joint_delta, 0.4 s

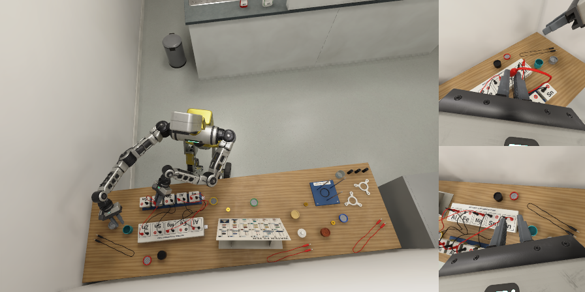R joints 93 35 -54 39 84 -82 -33, 676 -325 1087, 52 37 -77, 58 -82 -1, 23. L joints 73 -13 -47 87 16 -97 25, 534 -131 1116, 78 -28 -56, -47 -85 -22, 10. Torso joints 358. Base. Camera 725 342 2467, -40 -11 -91, -16 99 -5

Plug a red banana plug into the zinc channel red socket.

R499501500502500501501500 L512479353476598410866490 B500500500
